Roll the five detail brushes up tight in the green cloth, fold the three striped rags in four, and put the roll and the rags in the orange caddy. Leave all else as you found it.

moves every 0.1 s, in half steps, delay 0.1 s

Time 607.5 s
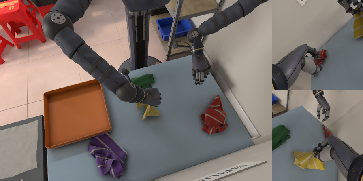C563 R510678324500600500595500530000t514537625i524548625m505550625r490543556l478541551e432594355 L571682355513591460490541590025t515474624i524433626m506433626r490460566l479461560e629610422

hold
hold
hold
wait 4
R496498499
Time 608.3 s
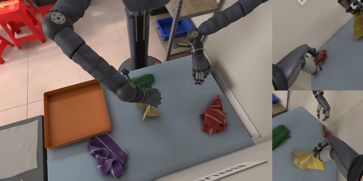C563 R510678324500600500595500530000t514537625i524548625m505550625r490543556l478541551e432594355 L571682355513591460490541590025t515474624i524433626m506433626r490460566l479461560e629610422

R490496498
R484492496
R478490497
R468488495
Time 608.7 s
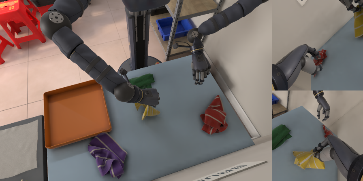C563 R508677323500600500595500530000t514537625i524548625m505550625r490543556l478541551e430594355 L571682355513591460490541590025t515474624i524433626m506433626r490460566l479461560e629610422

R461484491
R459482491
R459484491
R459488491
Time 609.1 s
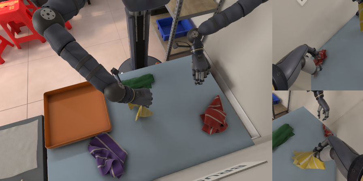C563 R499674322500600500595500530000t514537625i524548625m505550625r490543556l478541551e424592357 L571682355513591460490541590025t515474624i524433626m506433626r490460566l479461560e629610422

R459490491
R457492490500500502500
R457494490
R455500490499498504500
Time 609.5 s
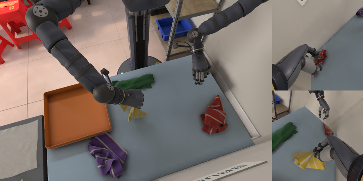C563 R490672319499600500595501530000t514537625i524548625m505550625r490543556l478541551e419592360 L571682355513591460490541590025t515474624i524433626m506433626r490460566l479461560e629610422

R456502488499500504500
R458504488499500504500
R459504491499500504500
R464510494499500506500
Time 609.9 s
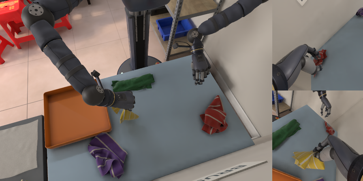C563 R481672317497600499595503530000t514537625i524548625m505550625r490543556l478541551e415592362 L571682355513591460490541590025t515474624i524433626m506433626r490460566l479461560e629610422

R473514494498500508500
R484520496496500509500
R496526499495500511500
R509530504495500513500
